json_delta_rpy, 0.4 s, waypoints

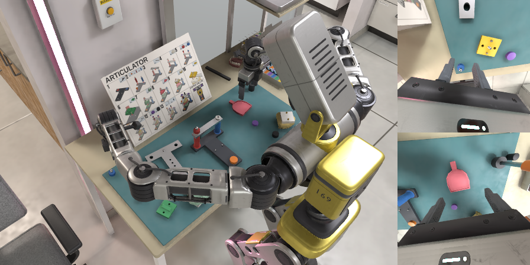R 462 -214 115, 0 0 -100, 17 -99 0, 94. L 546 363 85, 0 -1 -100, -92 40 0, 42. Base. Camera -203 657 1138, 48 -43 -77, -67 -74 -1

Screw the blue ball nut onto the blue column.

{"right": {"position": {"x": 0.1, "y": 0.1, "z": 0.7}}, "left": {"position": {"x": 17.5, "y": 42.3, "z": -15.8}, "rotation": {"roll": 0.1, "pitch": -0.1, "yaw": 15.3}}}
